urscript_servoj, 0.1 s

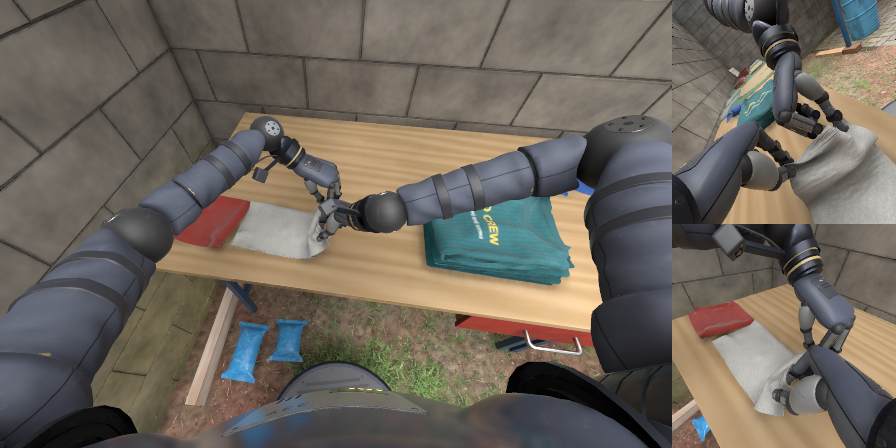R joints 88 34 -118 117 29 -40 115, 462 1 888, -14 45 -88, 98 19 -6, 0, tips 17 40 125, 16 54 126, 7 45 63, -10 43 56, -22 42 51. L joints 63 14 -64 60 102 -77 -75, 553 -22 897, -6 -16 -99, 33 93 -17, 0, tips 17 -38 125, 21 -52 126, 9 -52 128, -12 -47 122, -27 -49 109. Torso joints 716. Base. Head -5 55. Camera 122 -6 1416, 57 -5 -82, -9 -100 0
servoj([1.5294, 0.5985, -2.0580, 2.0385, 0.5136, -0.7022, 1.9999]) # right
rq_move(255) # right
set_thumb([0.017, 0.040, 0.125]) # right
set_index([0.016, 0.054, 0.126]) # right
set_middle([0.007, 0.045, 0.063]) # right
set_ring([-0.010, 0.043, 0.056]) # right
set_little([-0.022, 0.042, 0.051]) # right
servoj([1.0911, 0.2358, -1.1144, 1.0393, 1.7884, -1.3419, -1.3078]) # left
rq_move(255) # left
set_thumb([0.017, -0.038, 0.125]) # left
set_index([0.021, -0.052, 0.126]) # left
set_middle([0.009, -0.052, 0.128]) # left
set_ring([-0.012, -0.047, 0.122]) # left
set_little([-0.027, -0.049, 0.109]) # left
set_torso([0.716])
set_base([0.000, 0.000, 0.0000])
set_head([-0.0875, 0.9604])

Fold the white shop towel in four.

servoj([1.5327, 0.5947, -2.0579, 2.0462, 0.5129, -0.6976, 1.9938]) # right
set_thumb([0.019, 0.073, 0.107]) # right
set_index([0.023, 0.017, 0.106]) # right
set_middle([0.007, 0.044, 0.063]) # right
servoj([1.0920, 0.2327, -1.1137, 1.0327, 1.7853, -1.3355, -1.3151]) # left
set_thumb([0.019, -0.074, 0.107]) # left
set_index([0.019, -0.031, 0.117]) # left
set_middle([0.005, -0.037, 0.120]) # left
set_little([-0.028, -0.049, 0.109]) # left
set_base([0.000, 0.000, -0.0005])
set_head([-0.0852, 0.9599])
